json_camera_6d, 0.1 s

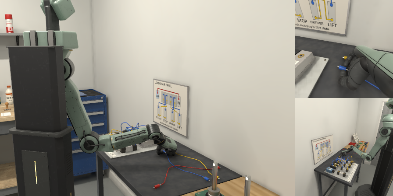R 106 340 1720, -16 77 61, 93 -8 35, 7, tips 23 37 128, 24 73 131, 8 53 89, -13 48 80. Base. Camera 651, 0 -98 -19
{"arm": {"position": [0.106, 0.340, 1.720], "rotation": [-0.317, -0.628, 0.711, 0.934, -0.078, 0.348], "gripper": 0.007, "thumb": [0.023, 0.037, 0.128], "index": [0.024, 0.073, 0.131], "middle": [0.008, 0.053, 0.089], "ring": [-0.013, 0.048, 0.080]}, "base": [0.000, 0.000, 0.000]}

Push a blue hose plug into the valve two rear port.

{"arm": {"position": [0.105, 0.342, 1.721], "rotation": [-0.317, -0.628, 0.711, 0.934, -0.077, 0.349], "gripper": 0.002, "thumb": [0.022, 0.040, 0.129], "index": [0.024, 0.068, 0.131], "middle": [0.008, 0.053, 0.089], "ring": [-0.013, 0.048, 0.080]}, "base": [0.000, 0.000, 0.000]}
